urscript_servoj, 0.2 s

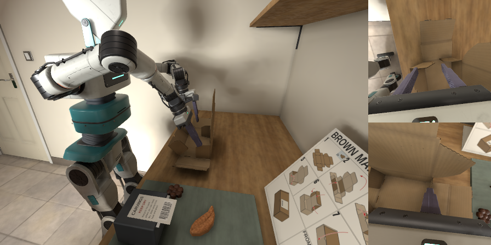R joints 111 14 -127 105 -110 56 100, 520 -57 81, 47 0 -88, 0 -100 -1, 0. L joints 82 42 -86 116 72 -88 -17, 447 149 99, 21 0 -98, 98 -2 21, 79. Torso joints 391. Base. Camera 581 -743 493, -17 90 -41, 98 18 -1
servoj([1.9321, 0.2484, -2.2107, 1.8409, -1.9221, 0.9711, 1.7503]) # right
rq_move(255) # right
servoj([1.4301, 0.7266, -1.4927, 2.0258, 1.2653, -1.5437, -0.2974]) # left
rq_move(99) # left
set_torso([0.391])
set_base([0.000, 0.000, 0.0000])

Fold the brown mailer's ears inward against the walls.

servoj([1.9087, 0.2429, -2.2206, 1.8127, -1.9114, 0.9574, 1.7293]) # right
servoj([1.4330, 0.6720, -1.4811, 1.8555, 1.3359, -1.5471, -0.4139]) # left
set_base([0.000, 0.000, -0.0001])
